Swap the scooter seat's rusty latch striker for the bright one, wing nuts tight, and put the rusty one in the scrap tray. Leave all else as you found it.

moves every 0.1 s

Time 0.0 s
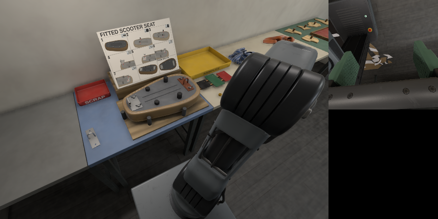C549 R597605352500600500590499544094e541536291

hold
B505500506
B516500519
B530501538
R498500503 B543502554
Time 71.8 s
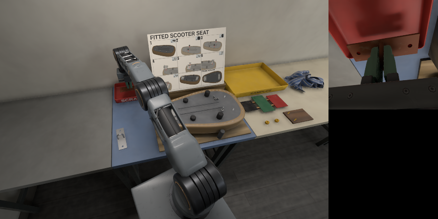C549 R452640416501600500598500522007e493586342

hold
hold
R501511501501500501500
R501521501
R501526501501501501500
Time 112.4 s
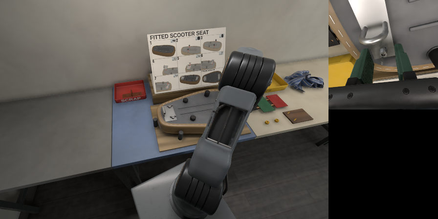C549 R584634391500600500403500475038e550551321

R500499500500448500500
R500499500500447500500
R500500500500447500500
R500500500500448500500
R500500500500448501500
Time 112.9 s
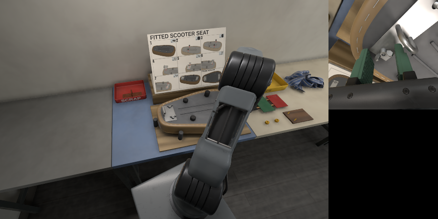C549 R584633391500600500457500410038e550551321

R500499500500448501462
R500500500500448500500
R500500500501447500500
R500500500500447500500
R501499499500451500500
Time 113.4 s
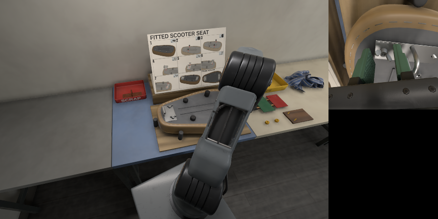C549 R584633391500600500559500419030e550551321

R500500500500469500500
R500500500500492500500
R500500500500519500500
R500500500500541500500
R500500500500551500500
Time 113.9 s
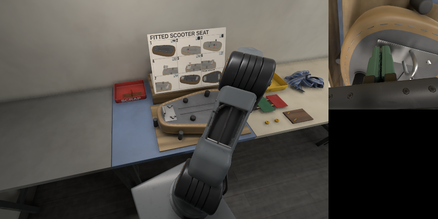C549 R584633391500600500556500417003e550551321

R500500500500551500500
R500500500500551500500
R500500500500552500500
R500500500500551500500
R500500500500551500500
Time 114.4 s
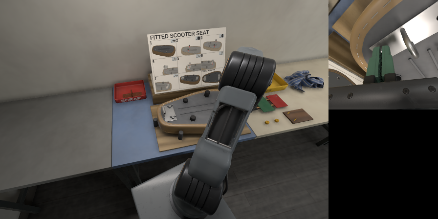C549 R584633391500600500466500406002e550551321

R500500501500552500500
R500500501500552500500
R500500501500552500500
R500500501500549500500
R500500501500532500500
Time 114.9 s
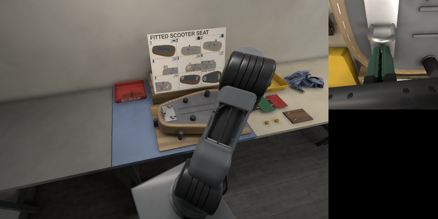C549 R584633391500600500405500470002e550551321

hold
hold
R500500501500503500500
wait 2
R500500501500502500522
hold
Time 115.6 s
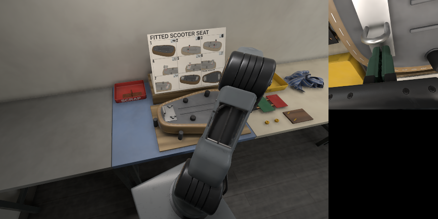C549 R584633391500600500402500480003e550551321

hold
hold
hold
hold
R500498500500499500500
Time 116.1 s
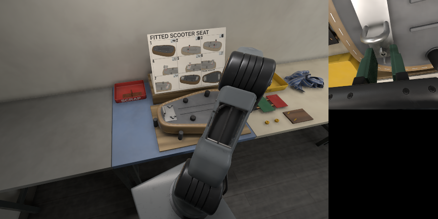C549 R584633391500600500402500481025e550551321

R500487500500491500500
R500476500500481500500
R500474499500469500500
R499478498500460500500
R498484495500456500500
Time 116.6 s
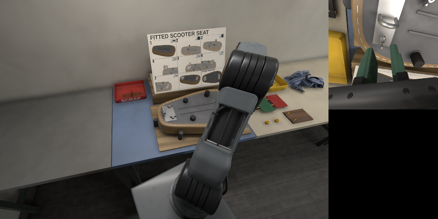C549 R584622390500600500423500436025e548548318

R496489491500455500500
R495494486500455500500
R494497483500456500500
R493499481500455500500
R492500480500455501500
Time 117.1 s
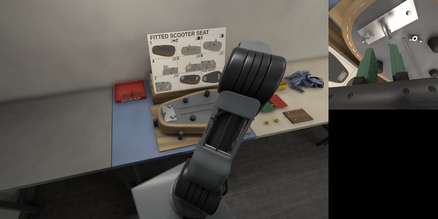C549 R581620382501600500496500400025e545543311

R492500479499455501500
R492500479500455500500
R492501479500455500500
R492501479500456500500
R492500480500456500500
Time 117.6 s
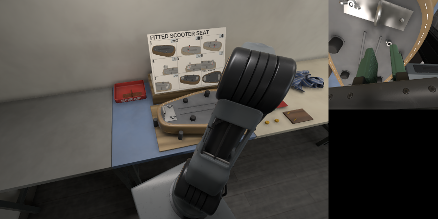C549 R577621372500600500565500424025e541539302

R492500482499460500500
R495500489499475500500
hold
R501500500
hold
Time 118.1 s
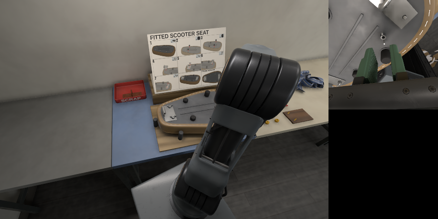C549 R575621367501600500589499454025e539537298

R500500500
hold
R500505500
R500515500500501501500
R500522500
R500523499500501500500
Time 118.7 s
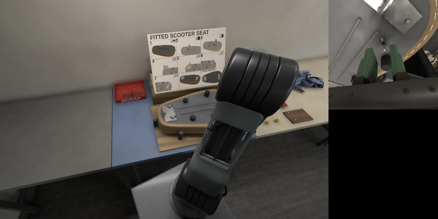C549 R575627367500600500588500453025e540538300

R500521499500501500476
R500519500
R500514500
hold
hold
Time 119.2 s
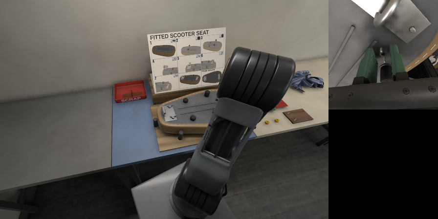C549 R575634367500600500588500452025e542540304

hold
hold
hold
hold
hold
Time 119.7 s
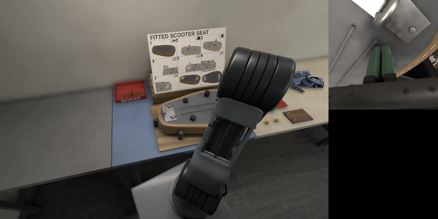C549 R575634367500600500588500452003e542539304

R500494500
R500488500500497500500
R501485501501483500500
R504485501500468500500
R509490501500461500500
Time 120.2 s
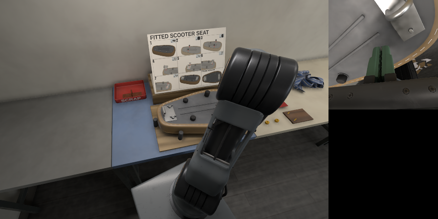C549 R576628367500600500598500482002e541539301

R514495502500459500500
R518499503500459500500
R519500502500459500500
R519500502500459500500
R518500502501459500500
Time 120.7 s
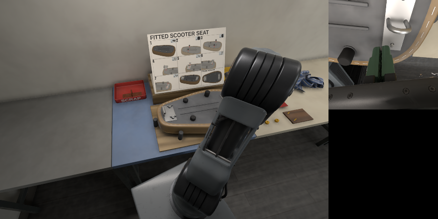C549 R586627368500600500584500554002e545540304

R514505502501459500500
R510509501500463500500
R505510501500476500500
R501508500
R499507500
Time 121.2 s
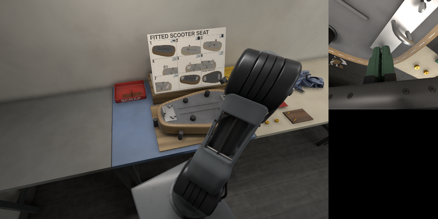C549 R589631368500600500553500585002e548542307

R499506500
R500504500
hold
R500502500500500500500
hold
R500502500500504500500
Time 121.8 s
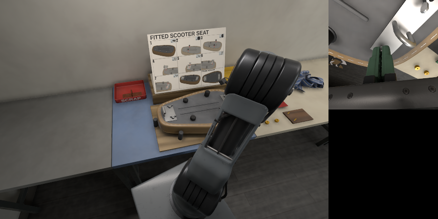C549 R589632368500600500553500585002e548542307

R500502501500523500500
R500502501500544500500
R500502501500554500500
R500502501500556500500
R500502501500556500500
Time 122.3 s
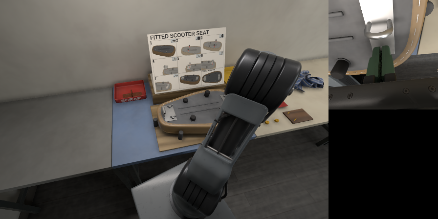C549 R589632368500600500598500518002e548542307

R500502501499556500500
R500502501499557500500
R500502501499557500500
R500501501499557500500
R500501501499557500500
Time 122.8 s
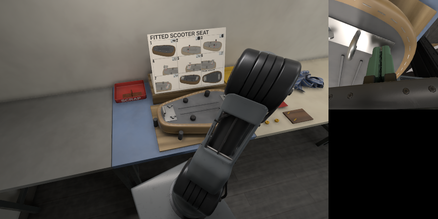C549 R589632368500600500566500425002e548542307

R500501501500557500500
R500501500500557500500
R501501500500557500500
R501501500500557500500
R501501500500556500500
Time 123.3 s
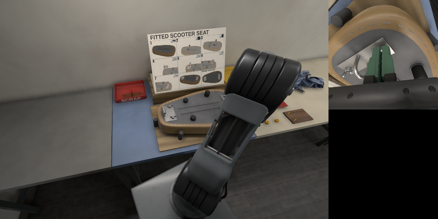C549 R589632368500600500470500405002e548542307

R500501500499557500500
R500501500499557500500
R500501500500556500500
R500501500500556499500
R500501500499556499500
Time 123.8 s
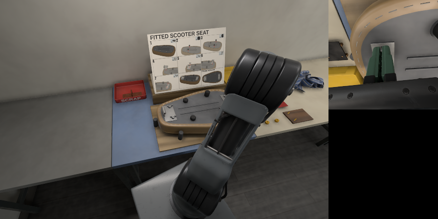C549 R589632369500600500403500478002e548542307

R500500500499556500500
R500500500499552500536
R500500500499533500500
R500500500499513500500
hold
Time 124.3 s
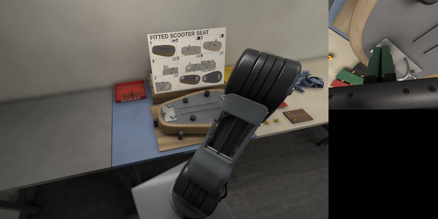C549 R589632368500600501407500538005e548542307

hold
hold
hold
hold
hold
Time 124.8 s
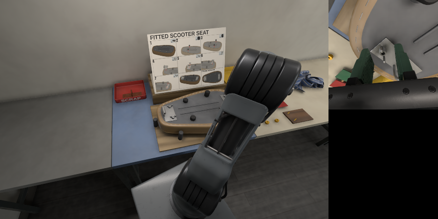C549 R589632368500600500407500537038e548542307

hold
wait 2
R500500500500477500500
R500500500500453500500
R500500500500443500500
R500500500500443500500
